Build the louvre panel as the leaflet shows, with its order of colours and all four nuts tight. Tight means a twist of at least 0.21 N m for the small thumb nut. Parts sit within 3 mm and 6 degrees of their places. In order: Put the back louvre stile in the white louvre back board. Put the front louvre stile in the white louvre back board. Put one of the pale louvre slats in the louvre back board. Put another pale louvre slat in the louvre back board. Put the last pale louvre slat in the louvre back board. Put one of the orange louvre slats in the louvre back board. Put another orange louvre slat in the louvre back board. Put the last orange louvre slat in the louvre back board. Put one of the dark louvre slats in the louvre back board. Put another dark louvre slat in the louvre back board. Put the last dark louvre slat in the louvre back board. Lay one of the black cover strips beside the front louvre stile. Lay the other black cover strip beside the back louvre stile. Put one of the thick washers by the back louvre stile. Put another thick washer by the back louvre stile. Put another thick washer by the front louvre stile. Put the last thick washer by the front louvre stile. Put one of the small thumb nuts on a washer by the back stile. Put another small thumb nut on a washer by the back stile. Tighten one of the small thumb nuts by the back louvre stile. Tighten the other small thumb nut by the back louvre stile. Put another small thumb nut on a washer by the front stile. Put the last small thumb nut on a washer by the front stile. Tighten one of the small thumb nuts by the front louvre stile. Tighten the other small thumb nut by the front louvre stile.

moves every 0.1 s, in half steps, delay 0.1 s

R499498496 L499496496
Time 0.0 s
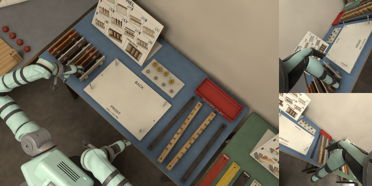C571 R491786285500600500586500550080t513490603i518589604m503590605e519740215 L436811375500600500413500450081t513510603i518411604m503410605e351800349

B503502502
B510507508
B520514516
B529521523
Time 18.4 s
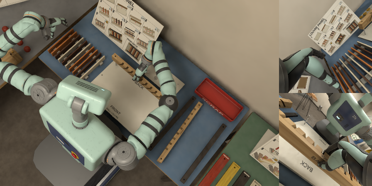C571 R518841386497600494429494430019t513523605i518552605m504557605e548797336 L413811438500600500433500426081t513510603i518411604m503410605e340800387

hold
R499498496
R499502496
R499506496e496514503
R499506496
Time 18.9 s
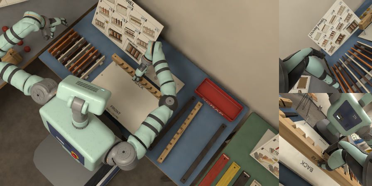C571 R518842386497600494429494430019t513523605i518552605m504557605e548798336 L413811438500600500433500426081t513510603i518411604m503410605e340800387

R499506496
R499506496
R499506496
R501508496t500523491i499493498m500487494
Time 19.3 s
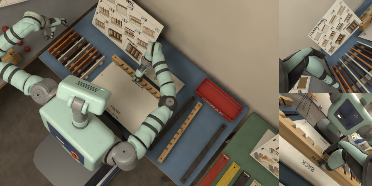C571 R517844386497600494429494430019t513523605i518552605m504557605e547800336 L413811438500600500433500426081t513510603i518411604m503410605e340800387

R499496496
hold
R499490496
hold
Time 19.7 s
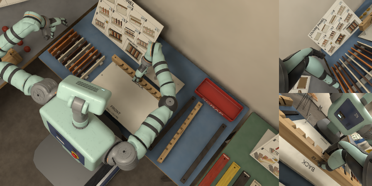C571 R518845386497600494429494430019t513524604i517553605m503557605e548801336 L413811438500600500433500426081t513510603i518411604m503410605e340800387

hold
hold
hold
R500494498500500502500
R502494498
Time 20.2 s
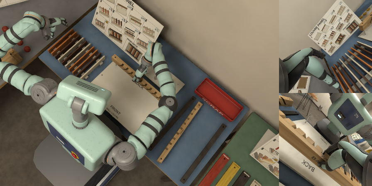C571 R518845386497600495429494430019t513524604i517553605m503557605e548800336 L413811438500600500433500426081t513510603i518411604m503410605e340800387

R502498498498500500500
R500502498
R499504496
R499504496
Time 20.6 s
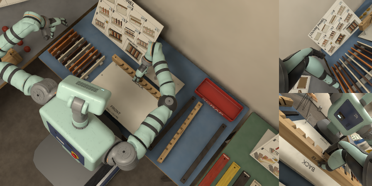C571 R518845386497600494429493430018t513524604i517553605m503557605e547800337 L413811438500600500433500426081t513510603i518411604m503410605e340800387

R500502498
R500498498
hold
hold
R499498496
